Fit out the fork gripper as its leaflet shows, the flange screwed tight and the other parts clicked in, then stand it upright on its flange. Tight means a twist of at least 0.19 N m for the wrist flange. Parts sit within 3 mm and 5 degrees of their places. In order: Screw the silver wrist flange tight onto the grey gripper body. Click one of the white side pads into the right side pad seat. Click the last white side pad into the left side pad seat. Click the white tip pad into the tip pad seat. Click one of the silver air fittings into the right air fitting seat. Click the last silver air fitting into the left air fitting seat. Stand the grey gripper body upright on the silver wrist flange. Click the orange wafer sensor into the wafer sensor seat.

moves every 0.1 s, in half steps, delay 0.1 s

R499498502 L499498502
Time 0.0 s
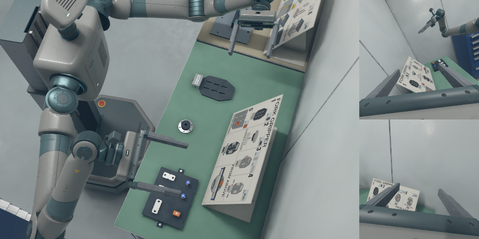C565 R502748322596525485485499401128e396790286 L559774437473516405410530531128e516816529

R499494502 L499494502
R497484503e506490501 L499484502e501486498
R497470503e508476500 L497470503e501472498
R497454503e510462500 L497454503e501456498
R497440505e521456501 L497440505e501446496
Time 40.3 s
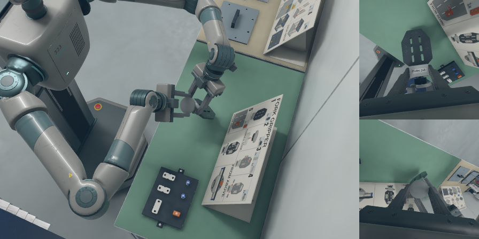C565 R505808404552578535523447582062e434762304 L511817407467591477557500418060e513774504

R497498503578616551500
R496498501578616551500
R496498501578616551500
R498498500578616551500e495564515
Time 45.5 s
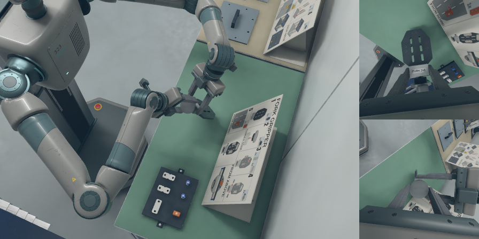C565 R506808404552578535582443506062e434774306 L511817407467591477557500418060e513774504

R496498501578616551500
R496498501578616551500
R496498501578616551500
R496498501578616551500e497564530
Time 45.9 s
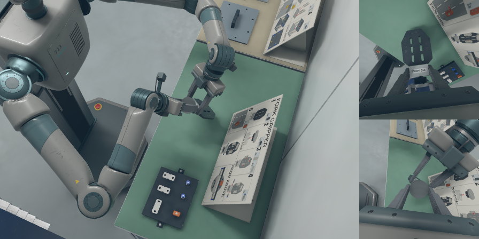C565 R506808404552578535571484431062e434786311 L510817407467591477557500418060e513774504

R497500503578616551500
R497498503578616551500
R497498503578616551500
R496498501578616551500
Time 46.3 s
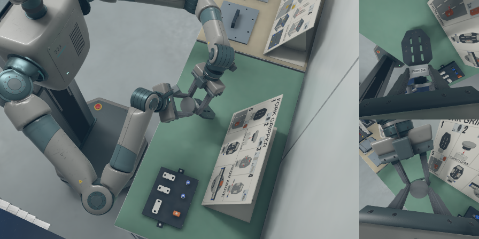C565 R506808404552578535506537407062e434797317 L510817407467591477557500418060e513773504

R498498500578616551500
R496498501578616551500
R497498503578616551500
R497498503573610546500e500562560
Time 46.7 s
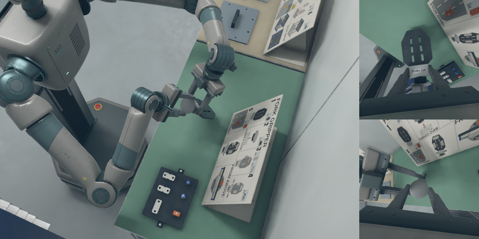C565 R506808404551578535444562445062e434806324 L510817407467592477557500418060e513773504

R497498503553576533500
R498498500527540516500
R498496500509512504500
hold
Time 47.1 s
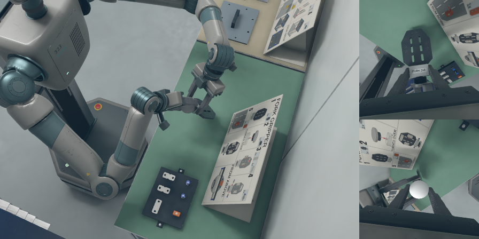C565 R506808404551578535416554502062e434814333 L511817407467592477557500418060e513774504

hold
R496496501475462481511
R496496501448422463500
R496498501429392451500
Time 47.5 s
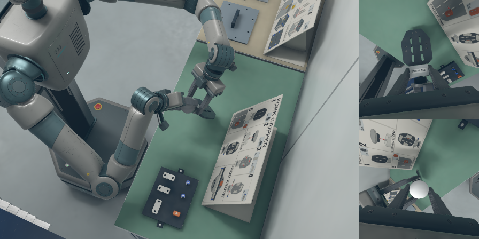C565 R506808404551578535419558490073e434811329 L511817407467591477557500418060e513774504

R498498499424386448500
R498498500424384448500
R498498500423384446500
R496498501422384449500
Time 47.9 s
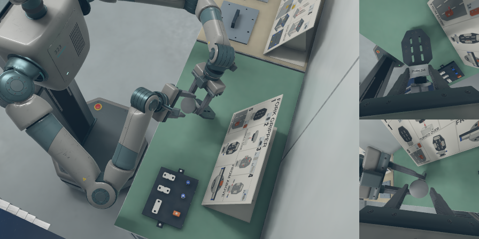C565 R506808404552578535461558428073e434803321 L511817407467591476557500418060e513774504

R496498501422384449500
R496496501422384449500
R498498500424384448500
R496496501424384448500
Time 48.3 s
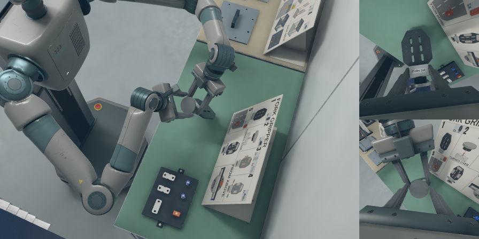C565 R506808404552578535544511411073e434788312 L511817407467591477557500418060e513774504

R496498501422384449500
R496498501422384449500e502430475
R498498500422384449500
R498496500422384449500
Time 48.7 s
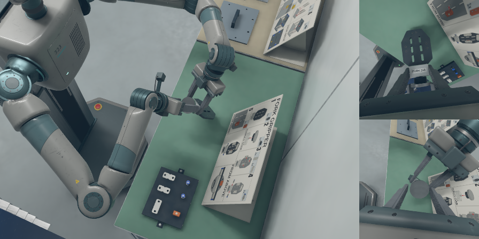C565 R506808404552578535584458466073e434777307 L511817407467591477557500418060e513774504

R498496500422384449500
R496498501422384449500
R496498501422384449500
R496498501422384449500
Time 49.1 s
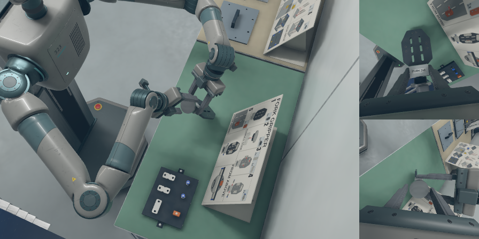C565 R506808404553577535561437547073e434766304 L511817407467591477557500418060e513774504

R498496500422384449500e502430491
R498498500422384449500
R498496500425390452500
R496498501447422467500
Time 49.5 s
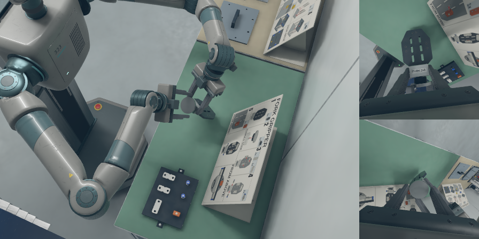C565 R506808404552577536492463592073e435754303 L511817407467591477557500418060e513774504

R496496501476466485485
R496498501517526510500
R496498501547570532500
R498498500566600544500e499558502
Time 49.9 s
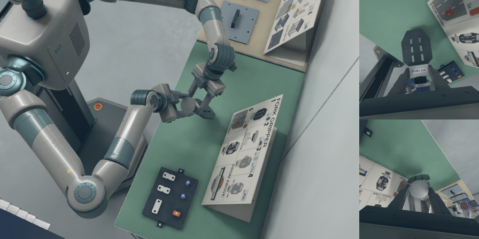C565 R506808404552578535471477593062e435752303 L511817407467591477557500418060e513774504

R499498502573608548495
R499500502576610550500
R499500502576610550500e495562505
R498498500575610548500
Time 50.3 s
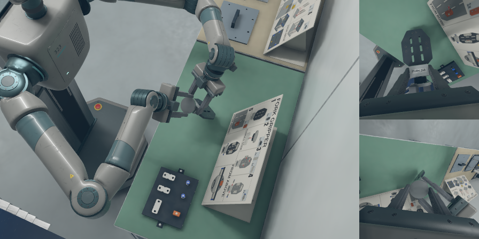C565 R506808404552578535545440566062e434765305 L511817407467591477557500418060e513774504

R496498501573610548500
R496498501573610548500
R499498502575612548500
R499500502575612548500
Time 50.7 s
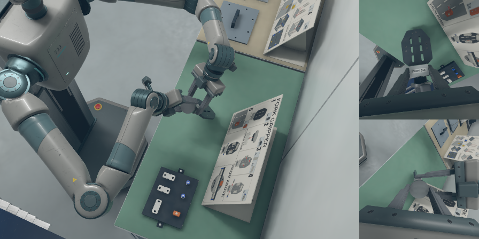C565 R506808404552578535584447494062e434776307 L510817407467591477557500418060e513774504

R499498502575612548500e496562519
R498498500573610548500
R496498501573610548500
R496500501573610548500
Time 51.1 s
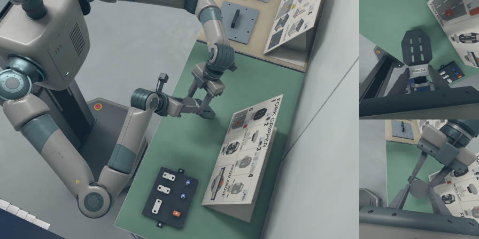C565 R506808404552578535566490426062e434786311 L511817407467591477557500418060e513774504

R496500501576610550500
R499500502576610550500
R499498502574610550500
R497498503574610550500
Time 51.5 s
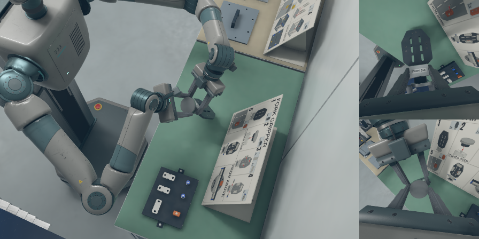C565 R506808404552578536503540409062e433798317 L510817407467592477557500418060e513774504

R497498503573610548500
R496498501575612548500
R498498500571606547500e500558553
R498498500551576533500
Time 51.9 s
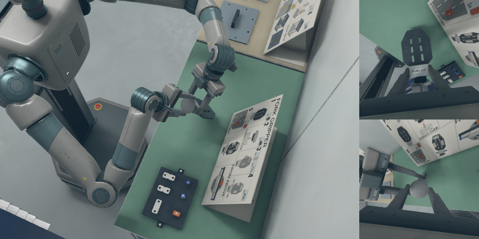C565 R506808404552578535438563453063e433809327 L510817408466591478556501417060e513773503

R498500500527542518500
hold
hold
hold
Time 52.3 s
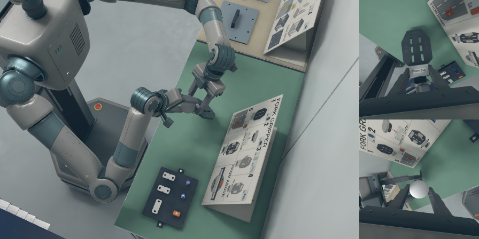C565 R506808404552578535423561480062e433812329 L510818408466591478556501417060e513773503

R498498500502502501514
hold
hold
hold
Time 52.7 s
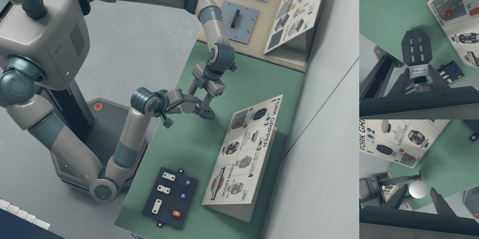C565 R506809404552578536422560481076e433812329 L511817407467591476557500418060e513774504

R496494499
R486480493
R473464482498498500462
R458458463493492504500e494446442
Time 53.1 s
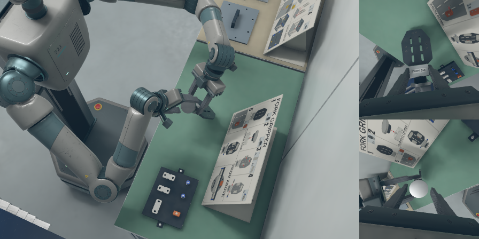C565 R504806403552578536422560481064e434811328 L511817407467591476557500418060e513774504

R451470440487482507500e481430420 L496494501500502500500
R451504417479468513500e462434412 L493496504500512498500
R456542402470454520500e455446422 L487500505501524498500
R462566392464446523500e453436423 L480502509501542496500
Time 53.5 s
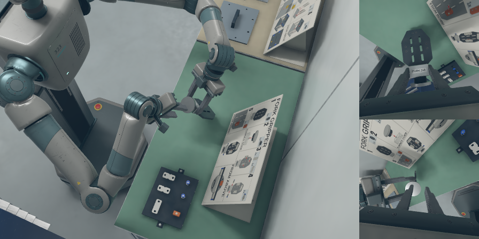C565 R497806390541585534423552462038e429800314 L510818408466591478552499415060e513774503

R465572387462444523500e459438434 L474504512501558494500
R466572385462444523500e467444446 L470504513500566492500
R466572385462444523500e475440455 L471506515500570492500
R466570385460446524500e480440461 L473506517502568491500e505470462
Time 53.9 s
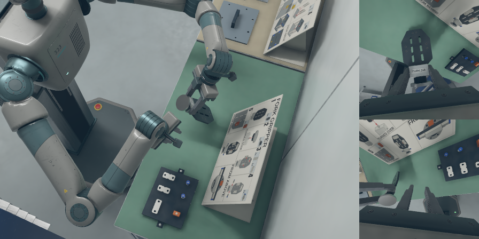C565 R492819371519595523437530429038e422790303 L505819410464593492518498402060e513773497

R468572384462446523500e485436464 L475506516500568492500e506466464
R471578396466450521500e489458478 L481508517500568490500e507456470
R475586411469458518500 L487510515498568490500e505460476
R483582445480474511500 L497512515495568489500e504466481
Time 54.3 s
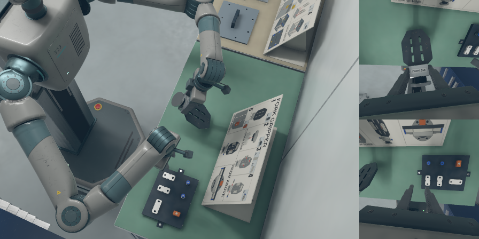C565 R487833352502600506459506409038e419782298 L502822412469595506476499403060e514766492

R490568474489486505500 L504514516493568487500
R497542495496496501500 L508516515490568486500
L512518514490566484500
R499502504 L512522514488566482500
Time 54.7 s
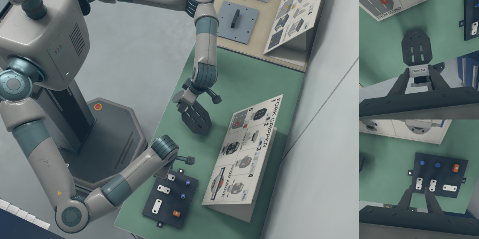C565 R486842348499600501465501406038e418785299 L503826414480597512439498421060e515764491

L514528517485562481500
L512544526475556475500
L511558536465546473500
L504568542456534471500e483570634
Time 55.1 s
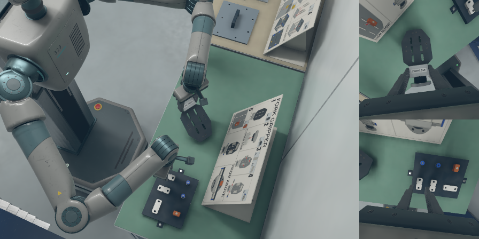C565 R486842348499600501465501406038e418785299 L506833418498600503415500447060e514767500

L500568541453524474500
L494568534453512476500
L493562524456506480500
L492550516465500484500
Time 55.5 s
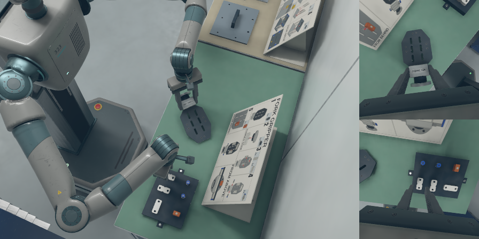C565 R486842348499600501465501406038e418785299 L506846423512596475410500456060e508781524

L492536510477500489500
L493518506486500493500
L497506503
hold
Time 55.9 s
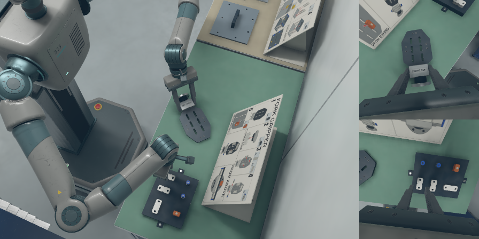C565 R486842348499600501465501406038e418785299 L505851425518592464410500457060e504787533

hold
hold
R501520498
R505540497498498499500
R505556497
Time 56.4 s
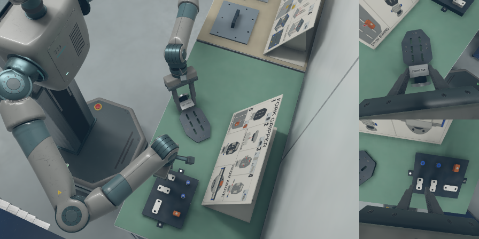C565 R486844348499600501465501406038e418786299 L505851425517592464410500457060e504787533

R504554499
R500538500500500498500
R498520500
hold
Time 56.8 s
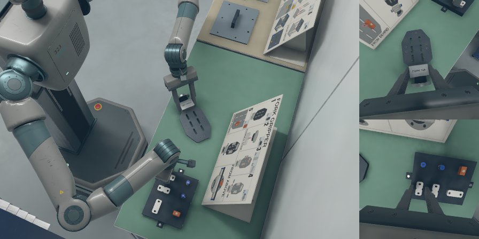C565 R487852348500600500465500406038e417789300 L505851425517592464410500457060e504787533

R498500500500500498462
hold
hold
R498498500
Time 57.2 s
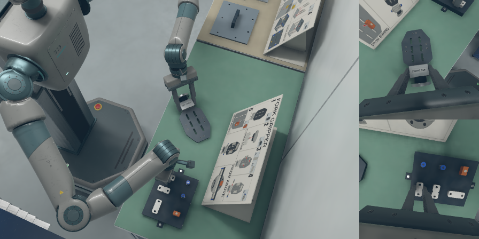C565 R487853348500600500465500406021e417790300 L505851425517592464410500457060e504787533

R498494500
R498476500
R499452504500502500500
R506432523500510502500
R514428548500520502500
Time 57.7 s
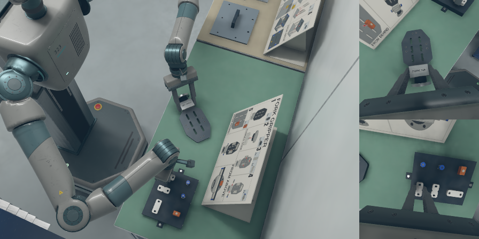C565 R487848348501600500465500406021e418787300 L505851425517592464410500457060e504787533

R526446584503532503500e571490540
R535472611503544503500e587486555
R541490628503552503500e594492568
R544496631503554503500
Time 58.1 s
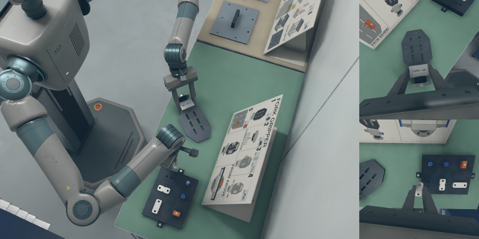C565 R492840362499600501446500416021e431785308 L505851425518592464410500457060e504787533

R542496634503554503500e590502583
R542496634505554503500e586494584
R542496632502554501500e581494590
R541498626504552501500
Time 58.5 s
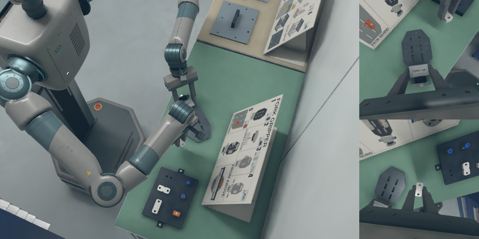C565 R500840385497600504422500437021e446784323 L505851425517592464410500457060e504787533

R530512598502540501500
R519524561502526500500
R507522527
R500512508
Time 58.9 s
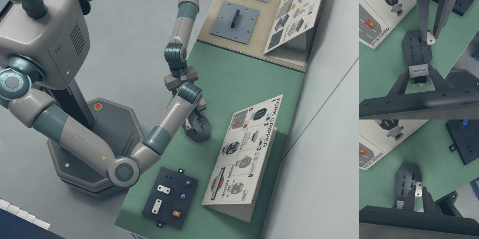C565 R505843401497600505410499456021e453787334 L505851425517592464410500457060e504787533

hold
hold
hold
hold
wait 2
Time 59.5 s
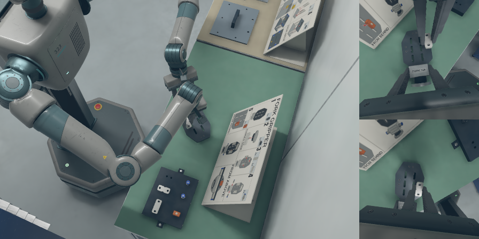C565 R505844402497600506410500457021e453788334 L505851425517592464410500457060e504787533

R497498497
hold
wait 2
R498512500
R498528500500500502500
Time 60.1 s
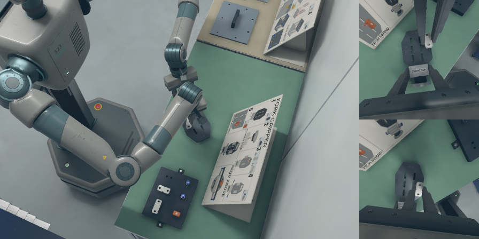C565 R505844402497600506410500457021e452788334 L505851425517592464410500457060e504787533

R499540502
R499540502502500501500
R498534500
R496528501
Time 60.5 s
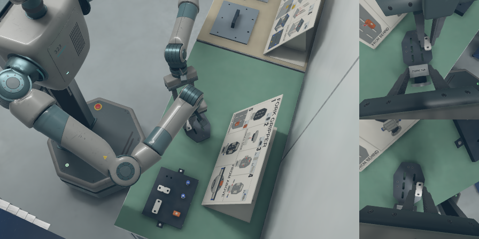C565 R505851402496600506410499457021e451791335 L505851425517592464410500457060e504787533

R496524501
R496522501
R496522501
hold
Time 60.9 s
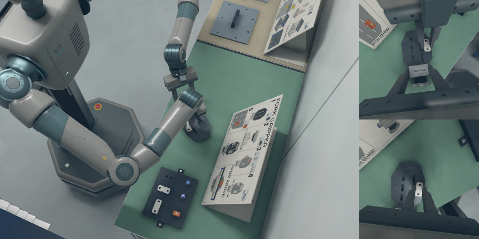C565 R505853402497600507410500457021e451792335 L505851425519592464410502457060e504787533

R496510501
R498500500
R498498499
hold
